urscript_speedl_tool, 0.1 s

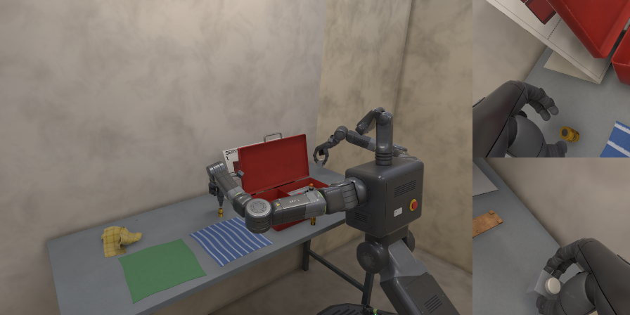R 510 693 1838, 1 100 1, -77 0 64, 29, tips 15 24 124, 24 68 126, 7 68 125, -10 42 56, -22 42 51. L -80 701 1346, 0 100 -1, 7 -1 -100, 38, tips 15 -20 124, 24 -73 125, 6 -73 125, -10 -41 66, -21 -39 60. Base. Camera 782, 0 34 94, 100 1 0

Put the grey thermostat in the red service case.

speedl(in_tool([0.110, -0.109, -0.062, 0.00, 0.03, 0.04]), a=5) # right
rq_move(217) # right
set_thumb([0.000, 0.000, 0.000]) # right
set_index([0.000, 0.000, 0.000]) # right
set_middle([0.000, 0.000, 0.000]) # right
set_ring([0.000, 0.000, 0.000]) # right
set_little([0.000, 0.000, 0.000]) # right
speedl(in_tool([0.000, 0.000, 0.000, 0.00, 0.00, 0.00]), a=5) # left
rq_move(154) # left
set_thumb([0.000, 0.000, 0.000]) # left
set_index([0.000, 0.000, 0.000]) # left
set_middle([0.000, 0.000, 0.000]) # left
set_ring([0.000, 0.000, 0.000]) # left
set_little([0.000, 0.000, 0.000]) # left
set_base([0.000, 0.000, 0.00])
